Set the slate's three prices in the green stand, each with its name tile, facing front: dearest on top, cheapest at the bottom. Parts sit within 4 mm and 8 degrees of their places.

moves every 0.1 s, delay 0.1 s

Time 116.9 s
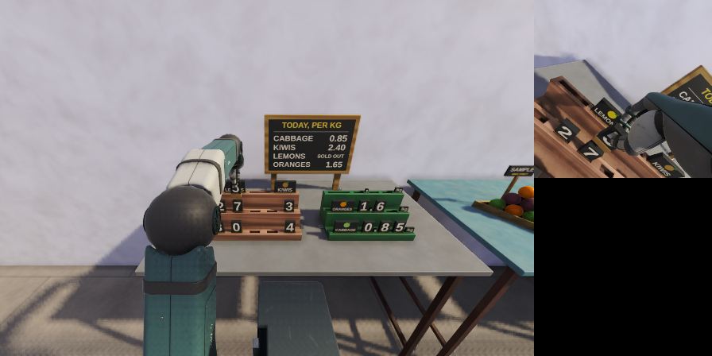C528 R466600428501600507500493600007t515534624i524556625m507555626e465547307 E410528

B436500500
B433500501
B431500501
B430500500
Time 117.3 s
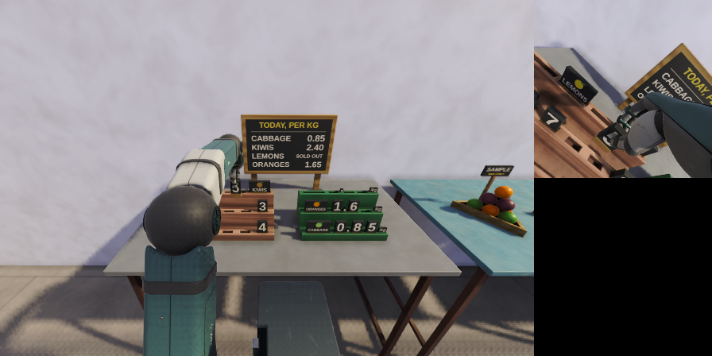C528 R466600428501600507500493600007t515534624i524556625m507555626e464547307 E410528

B428500500
B427500500
B427500501
B428500501
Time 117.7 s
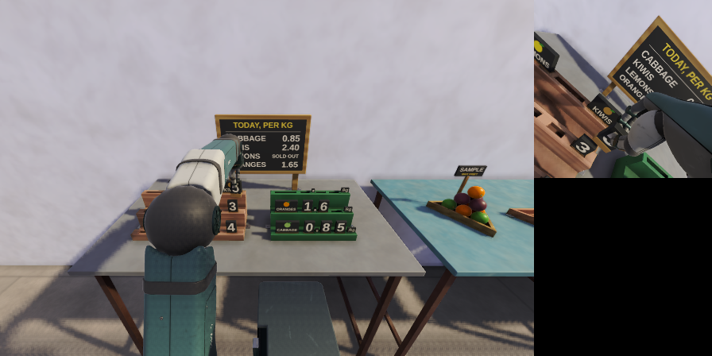C528 R466600428501600507500493600007t515534624i524556625m507555626e464547307 E410528

B428500501
Rm498489494 B429500500
B430500500
B432500500
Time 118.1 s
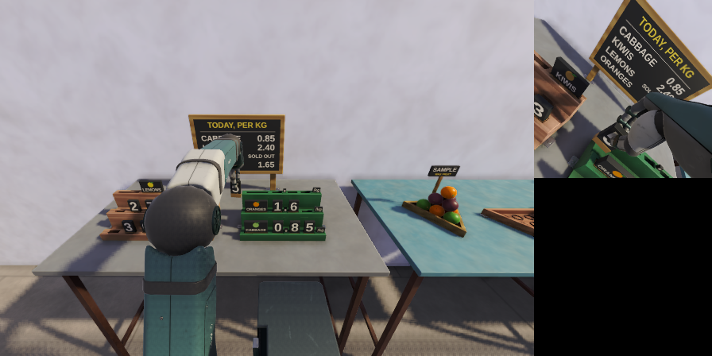C528 R466600428501600507500493600007t515534624i524556625m507555625e464547307 E410528

B435500501
B438500501
B442500501
B445500500
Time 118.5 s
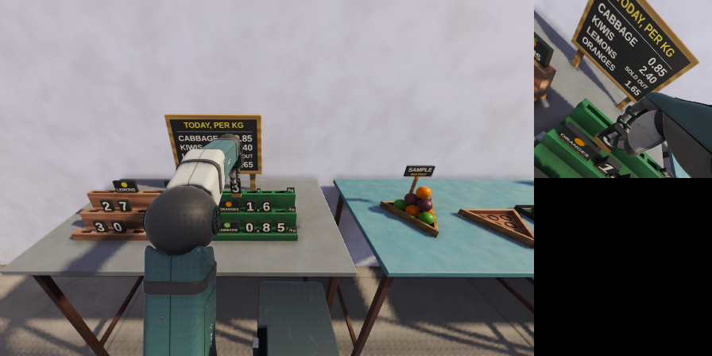C528 R466600428501600507500493600007t515534624i524556625m506555625e465547307 E410528

B450500500
R499500500 B454500500
B459500500
B464500500
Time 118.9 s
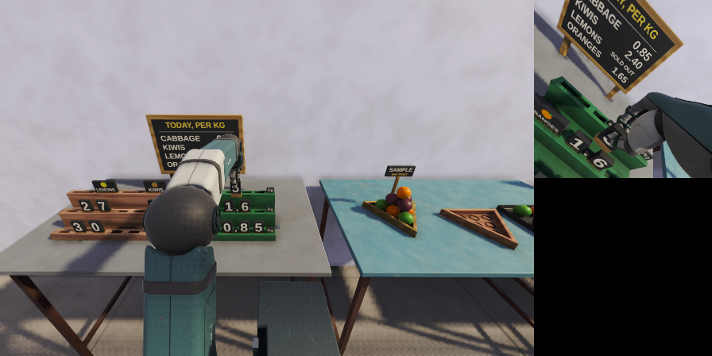C528 R466600428501600507500493600007t515534624i524556625m506555625e466547307 E410528

B469500500
B474500500
B480500500
B487500500
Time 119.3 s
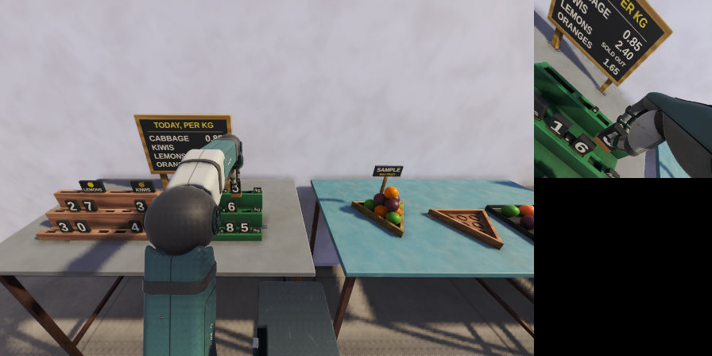C528 R466600428501600507500493600007t515534624i524556625m506555625e467547307 E410528

B493500500
hold
Rt499516495
hold
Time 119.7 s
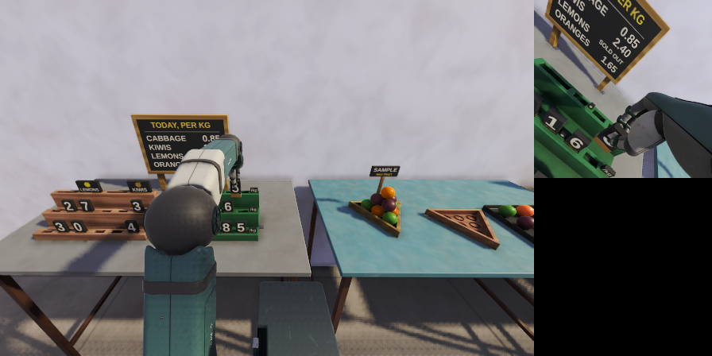C528 R466600428501600507500493600007t515534624i524556625m506555625e468547307 E410528

hold
R506510500498499498500
R512520499497498497500
R512528500497498497500
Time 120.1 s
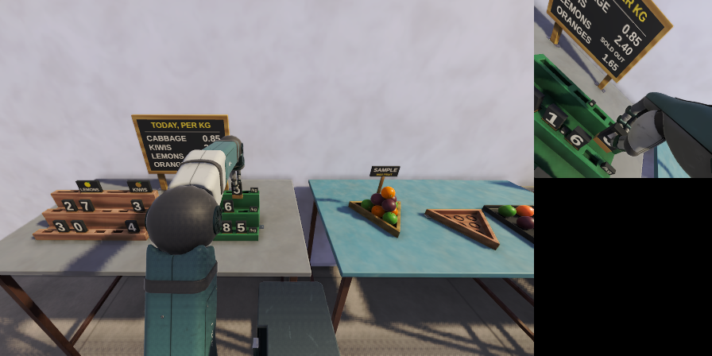C528 R468603428503600505498495600007t515534624i524556625m506554625e468547307 E410528

R509531499497498498500
R504528500
R502522500
R501515499500500500500
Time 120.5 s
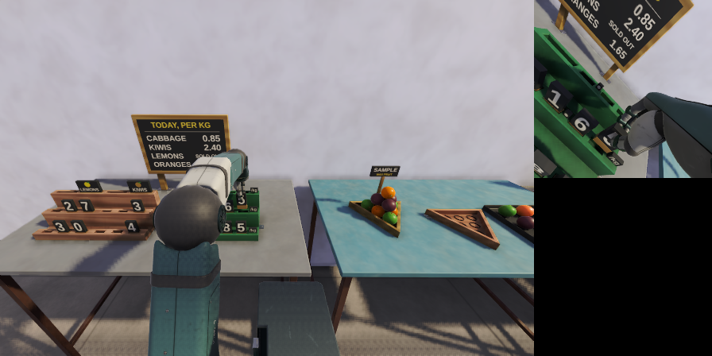C528 R471615427505600502497498600007t515534624i524556625m506554625e469548310 E410528

R500510499
R500509500
R500509500
R500509500
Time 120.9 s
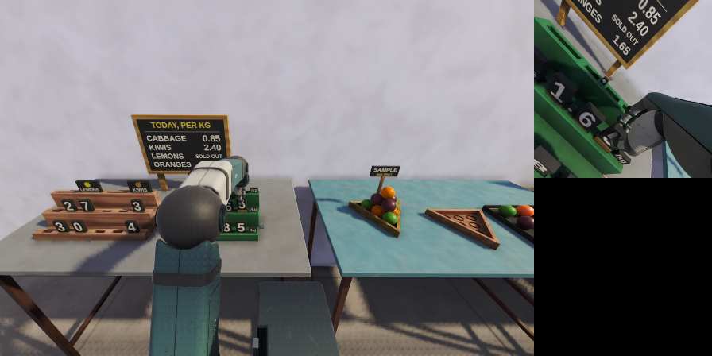C528 R471621427505600502497498600007t515534625i524556625m506554625e469549311 E410528

R501508500
R501505500
hold
hold
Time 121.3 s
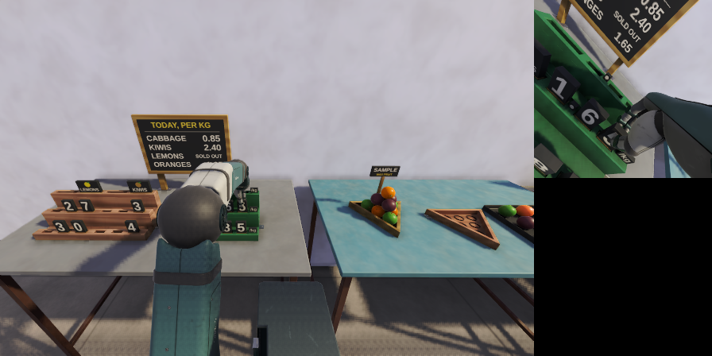C528 R471623427505600502497498600007t515534625i524556625m506554625e469549312 E410528

R500500500t499508498i499497499m500494497
Rt500499500i500499500m500499500
R500499500t500498500i500502500m500502500
R500498500t500496500i500505500m500505500
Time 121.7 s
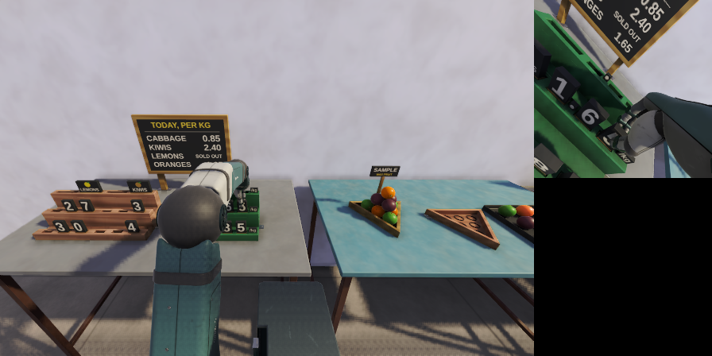C528 R471623427505600502497498600009t515532625i524556625m506555626e469549312 E410528

R500496500t500491499i501513500m500512499
R500492500t500490499i500513500m500515499
R500485500t500495500i500509500m500511500
R500477500m500505501
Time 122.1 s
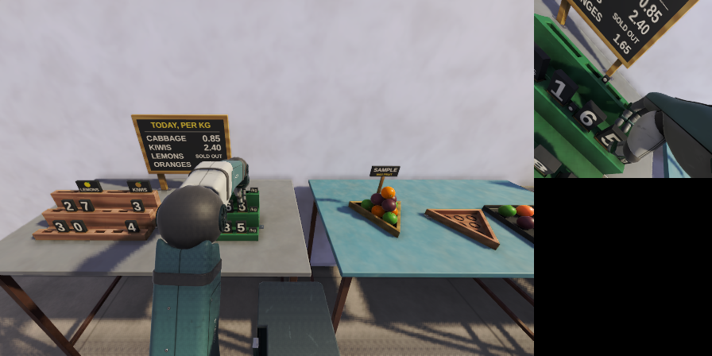C528 R471620427505600502497498600030t515523624i524568625m506568625e469549311 E410528

R500470501502500500500
R499466503503501501500
R495464510503501502500
R492464518503501502500
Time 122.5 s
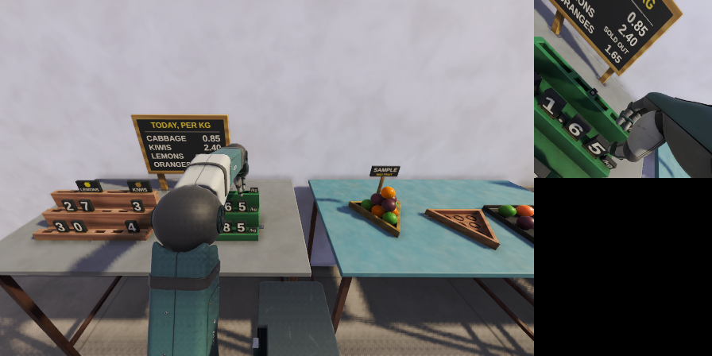C528 R470607429505600505498495600032t515523625i524570625m506571626e469548309 E410528

R490473525503501503500
R488483528503501503500
R489492524502501502500
R492497517502501502500
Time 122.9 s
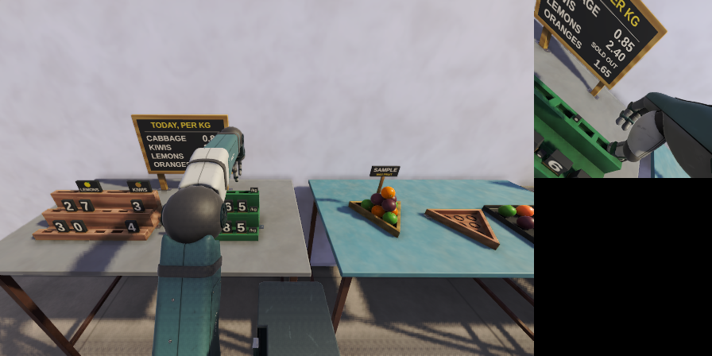C528 R466596439501600509500491600032t515523625i524570625m506570626e468552316 E410528

R496498509
R498499503501500500500
hold
hold
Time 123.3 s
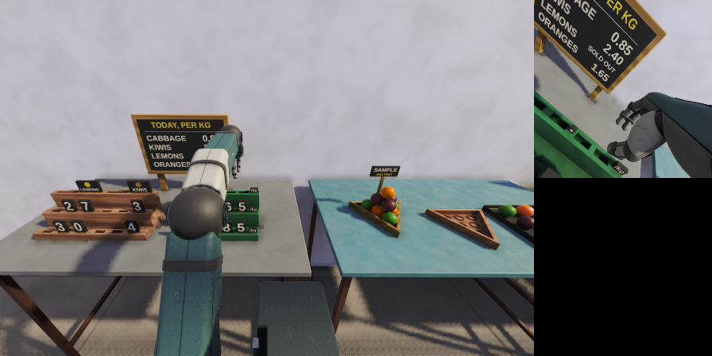C528 R464596443500599510500490599032t515523625i524570625m506570626e468555321 E410528

hold
B505500500
B513500500
B523500500
B531500499
